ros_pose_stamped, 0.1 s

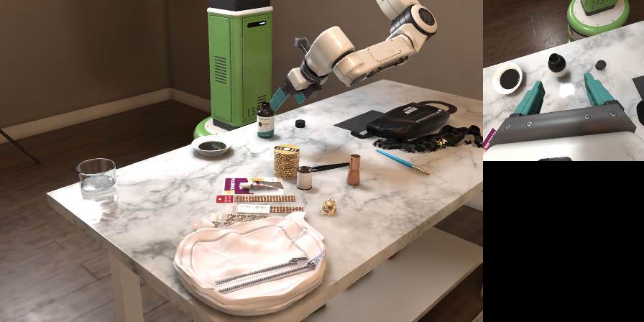R 426 -311 779, -66 6 -75, 10 99 0, 78. Camera 1327 -1315 1209, -67 62 -41, 68 73 -1
pose: {position: {x: 0.4260, y: -0.3112, z: 0.7793}, orientation: {x: -0.048, y: -0.933, z: -0.016, w: 0.356}}
gripper: {position: 0.0780}

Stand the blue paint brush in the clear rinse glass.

pose: {position: {x: 0.4767, y: -0.2922, z: 0.7810}, orientation: {x: -0.063, y: -0.954, z: -0.012, w: 0.291}}
gripper: {position: 0.0650}
